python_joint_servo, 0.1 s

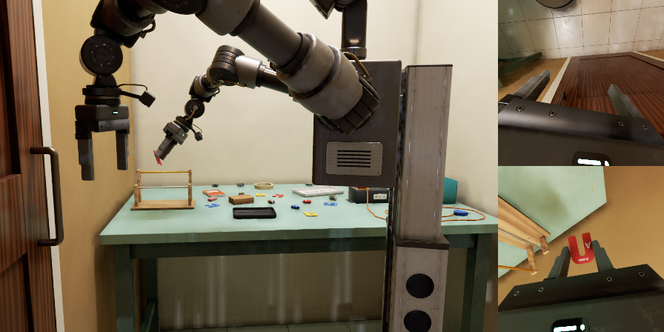R joints 110 -12 120 79 74 -13 -158, 707 -295 234, 52 32 -79, -11 94 31, 42. L joints 133 42 -130 102 -75 28 142, 512 375 294, 0 0 -100, 0 100 0, 110. Torso joints 737. Base. Camera 80 1074 416, 21 -97 -15, -98 -21 0
right.servo_j([1.921, -0.202, 2.098, 1.379, 1.285, -0.231, -2.750])
right.gripper.move(0.042)
left.servo_j([2.318, 0.733, -2.271, 1.776, -1.312, 0.489, 2.485])
left.gripper.move(0.110)
torso.move(0.737)
base.move(0.000, 0.000, 0.000)

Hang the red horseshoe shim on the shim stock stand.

right.servo_j([1.922, -0.198, 2.096, 1.384, 1.291, -0.233, -2.758])
right.gripper.move(0.035)
left.servo_j([2.319, 0.730, -2.267, 1.781, -1.313, 0.488, 2.493])
base.move(0.002, 0.000, 0.005)
